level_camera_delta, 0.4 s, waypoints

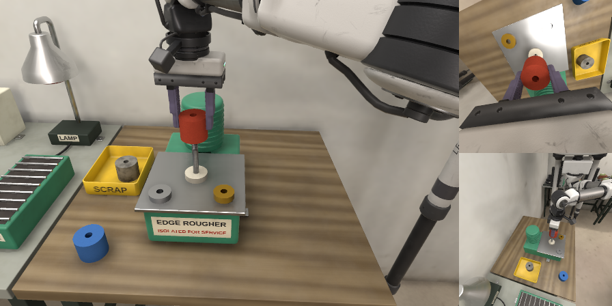R -61 252 487, 0 100 0, -99 0 11, 49. Base. Camera 480, 1 55 84, 100 -2 0

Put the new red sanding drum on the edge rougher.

R500517501500500500498 B500500500
